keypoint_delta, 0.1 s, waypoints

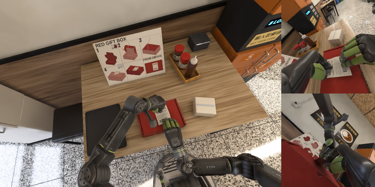R 54 686 147, -17 47 87, -25 -87 42, 0, tips 15 40 124, 21 50 125, 4 51 124, -13 47 122, -27 49 109. L 28 680 205, 6 99 -8, -83 0 -56, 0, tips 13 -42 123, 22 -49 125, 4 -51 125, -13 -51 122, -27 -53 110. Base. Camera 796, -10 90 42, 99 11 0

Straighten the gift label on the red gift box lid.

R501501501498500500498500500t503513496i500497499m500496498r500500500l500500500 L501510500498500500498500500t500497500i501498501m500501499r500499500l500500500 B500500500
